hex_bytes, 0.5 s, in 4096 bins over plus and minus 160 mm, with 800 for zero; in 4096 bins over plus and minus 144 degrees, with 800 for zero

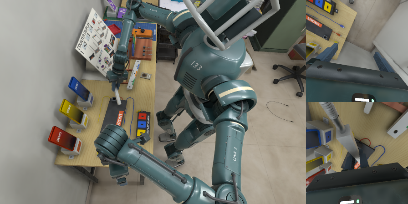R -174 822 616, -22 95 -23, 80 31 51, 15. L -70 594 136, 1 100 -1, 23 -1 -97, 110. Base. Camera 906, 5 84 54, 100 -6 0

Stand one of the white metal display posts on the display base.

33337382C81D91E68EFEE800800800800800800000800800800
